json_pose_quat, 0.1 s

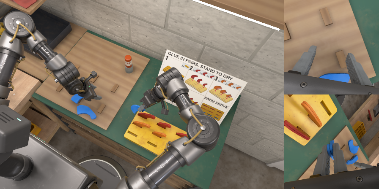R 490 -136 186, -40 37 -84, -81 29 51, 9. L 466 127 131, 39 -15 -91, -49 -87 -7, 59. Base. Camera 160 -327 1116, 38 22 -90, 51 -86 1
{"right": {"position": [0.490, -0.136, 0.186], "rotation": [0.069, 0.527, -0.801, -0.274], "gripper": 0.009}, "left": {"position": [0.466, 0.127, 0.131], "rotation": [0.021, 0.944, -0.253, 0.210], "gripper": 0.059}, "base": [0.000, 0.000, 0.000]}

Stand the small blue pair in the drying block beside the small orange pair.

{"right": {"position": [0.462, -0.189, 0.189], "rotation": [0.055, 0.577, -0.786, -0.217], "gripper": 0.008}, "left": {"position": [0.449, 0.173, 0.114], "rotation": [0.013, 0.968, -0.214, 0.132]}}
